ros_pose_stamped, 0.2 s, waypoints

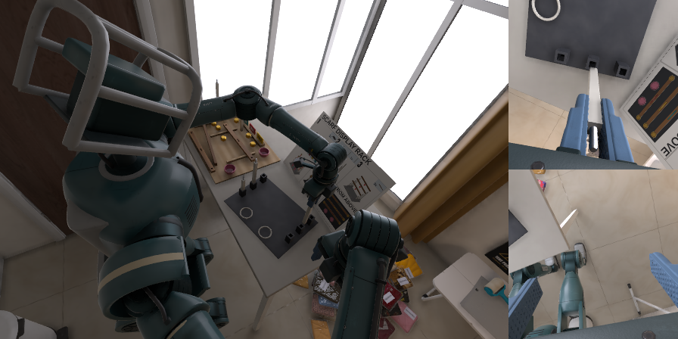R 379 -300 328, -1 -2 -100, 1 -100 2, 110. L 512 -36 203, 0 -1 -100, 92 39 0, 11. Base. Camera 129 -400 869, 27 61 -74, 94 -33 8
right_pose: {position: {x: 0.3791, y: -0.2999, z: 0.3277}, orientation: {x: 1.000, y: 0.005, z: -0.004, w: 0.009}}
right_gripper: {position: 0.1100}
left_pose: {position: {x: 0.5119, y: -0.0362, z: 0.2034}, orientation: {x: 0.552, y: 0.834, z: -0.002, w: 0.002}}
left_gripper: {position: 0.0113}
base: {forward: 0.0000, left: 0.0000, turn_left: 0.000}

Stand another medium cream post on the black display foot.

right_pose: {position: {x: 0.3791, y: -0.2998, z: 0.3277}, orientation: {x: 1.000, y: 0.004, z: 0.000, w: 0.007}}
left_pose: {position: {x: 0.5119, y: -0.0361, z: 0.1973}, orientation: {x: 0.557, y: 0.831, z: -0.002, w: 0.003}}
left_gripper: {position: 0.0003}
base: {forward: 0.0005, left: -0.0005, turn_left: 0.001}
